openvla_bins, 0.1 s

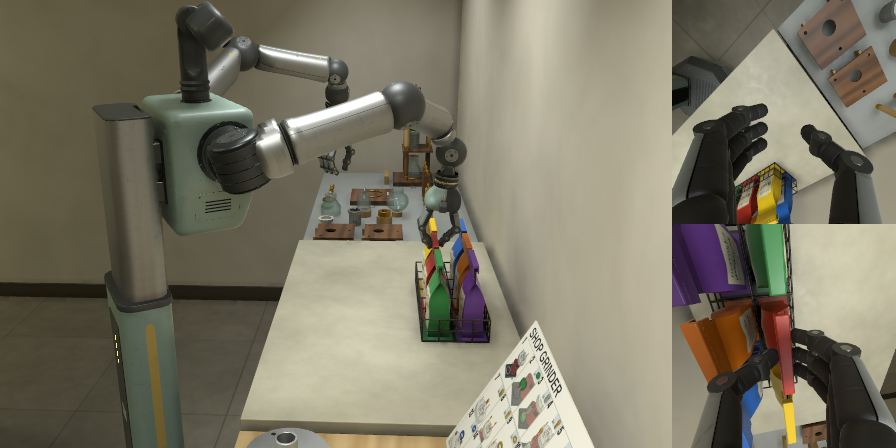R 257 42 1802, -11 94 33, -99 -13 3, 12, tips 0 -14 143, 23 16 147, 0 16 146, -23 16 146. L 7 -179 2213, 1 95 32, 75 -22 63, 38, tips 0 29 145, 23 -27 146, 0 -27 147, -23 -27 147. Base. Camera 821, -1 -95 -32

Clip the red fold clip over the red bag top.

128 128 128 128 128 128 25 128 127 128 128 129 128 128 129 128 128 129 128 128 128 128 128 128 128 78 128 128 128 128 128 128 128 128 128 128 128 128 128 128 128
